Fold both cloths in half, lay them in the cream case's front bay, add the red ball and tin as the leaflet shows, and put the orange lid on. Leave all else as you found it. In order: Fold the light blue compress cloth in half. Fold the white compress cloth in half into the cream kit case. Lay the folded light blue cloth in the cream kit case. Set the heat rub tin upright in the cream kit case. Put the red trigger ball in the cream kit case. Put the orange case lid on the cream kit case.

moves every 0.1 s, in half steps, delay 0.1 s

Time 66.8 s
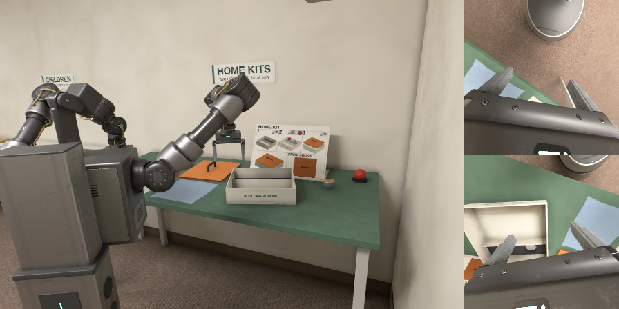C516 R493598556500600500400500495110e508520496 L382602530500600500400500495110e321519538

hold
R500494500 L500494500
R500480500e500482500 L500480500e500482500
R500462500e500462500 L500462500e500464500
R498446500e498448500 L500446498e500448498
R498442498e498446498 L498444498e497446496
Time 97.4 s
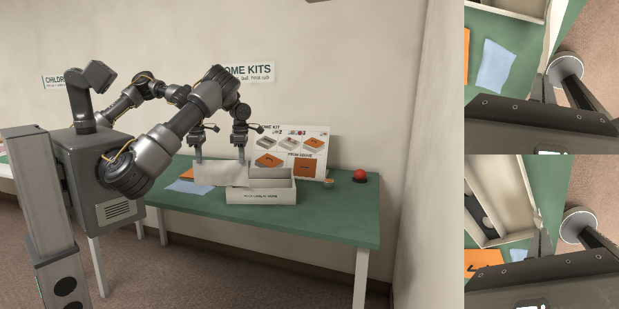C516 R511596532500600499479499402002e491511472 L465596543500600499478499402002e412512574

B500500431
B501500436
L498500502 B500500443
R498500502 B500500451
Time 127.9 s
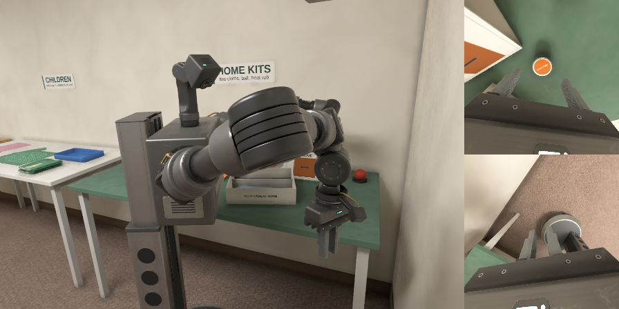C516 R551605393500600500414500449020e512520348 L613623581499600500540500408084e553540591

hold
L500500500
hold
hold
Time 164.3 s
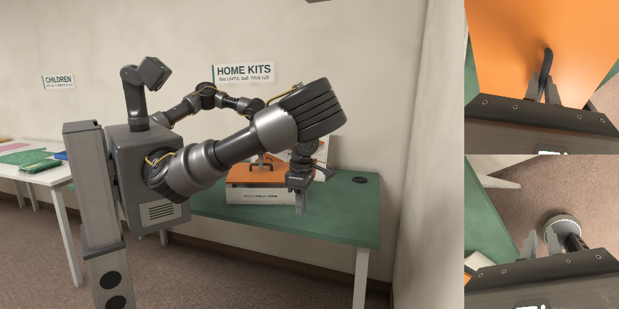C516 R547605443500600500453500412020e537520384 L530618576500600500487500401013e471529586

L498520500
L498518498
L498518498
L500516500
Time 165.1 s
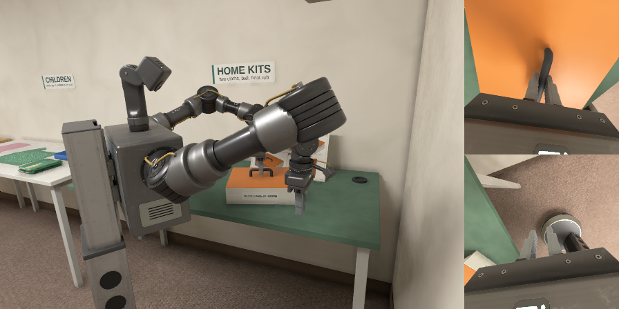C516 R547605443500600500453500412020e537520384 L530623576500600500487500401013e472532587

L500508500498500500533
L500506500
hold
L500500500500500500500
L500496500
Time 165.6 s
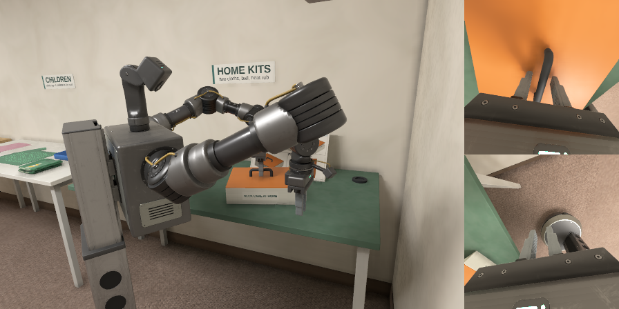C516 R547605443500600500453500412020e537520384 L530624576500600500487499401046e472533587

L500490500
L500476500
L500458500
L500432500
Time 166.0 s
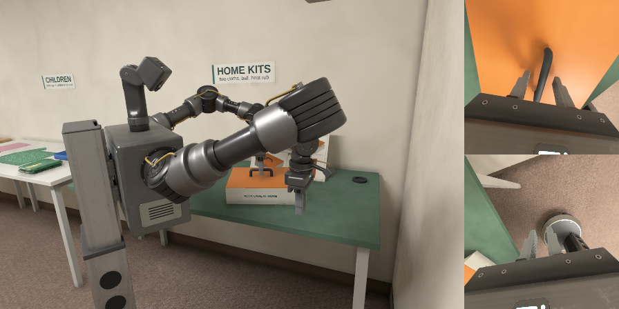C516 R547605443500600500453500412020e537520384 L530620576500600500487500401046e471530586

L498414500
L498406498
L498410498
L500426500
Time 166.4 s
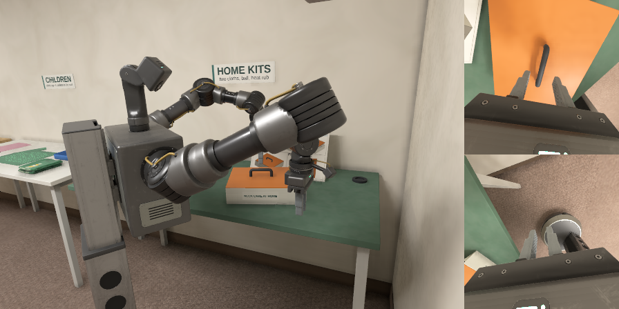C516 R547605443500600500453500412020e537520384 L530603576500600500487500401046e468521583

L500448502
L500472502
L500490500
hold
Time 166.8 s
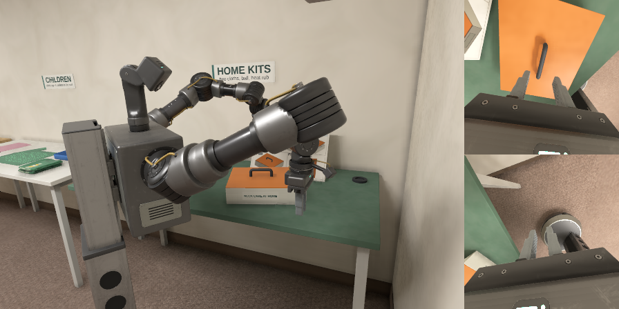C516 R547605443500600500453500412020e537520384 L530596576500600500487500401046e467517581

hold
hold
hold
hold
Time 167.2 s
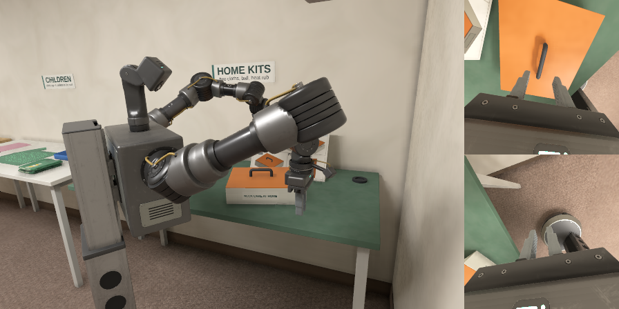C516 R547605443500600500453500412020e537520384 L530597576500600500487500401046e467517581

hold
hold
hold
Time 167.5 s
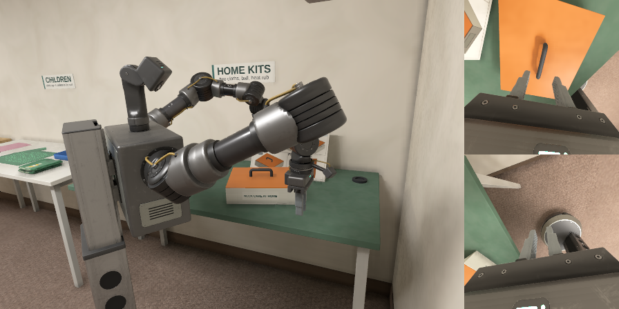C516 R547605443500600500453500412020e537520384 L530597576500600500487500401046e467517581

hold
hold
hold
hold
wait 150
done
